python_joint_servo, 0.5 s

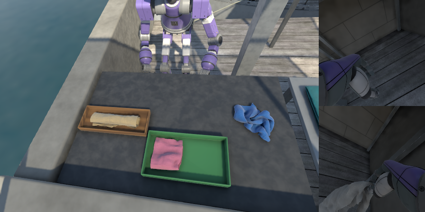R joints 19 16 -10 86 -20 -35 51, 389 -257 383, 4 -1 -100, 94 -33 4, 0, tips 17 44 122, 21 57 125, 5 55 125, -13 51 121. L joints 34 28 -22 85 21 -39 23, 452 222 419, -9 -13 -99, -100 0 9, 39, tips 15 -20 124, 21 -74 125, 4 -74 125, -13 -74 122. Torso joints 246. Base. Camera 1304 150 1647, -51 -17 -85, -15 98 -11
right.servo_j([0.332, 0.271, -0.182, 1.505, -0.354, -0.605, 0.893])
right.gripper.move(0.000)
right.move_thumb(0.017, 0.044, 0.122)
right.move_index(0.021, 0.057, 0.125)
right.move_middle(0.005, 0.055, 0.125)
right.move_ring(-0.013, 0.051, 0.121)
left.servo_j([0.587, 0.494, -0.382, 1.480, 0.368, -0.685, 0.401])
left.gripper.move(0.039)
left.move_thumb(0.015, -0.020, 0.124)
left.move_index(0.021, -0.074, 0.125)
left.move_middle(0.004, -0.074, 0.125)
left.move_ring(-0.013, -0.074, 0.122)
torso.move(0.246)
base.move(0.000, 0.000, 0.000)

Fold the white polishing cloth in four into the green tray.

right.move_thumb(0.019, 0.067, 0.110)
right.move_index(0.020, 0.040, 0.118)
right.move_middle(0.005, 0.047, 0.121)
base.move(-0.001, -0.001, 0.000)
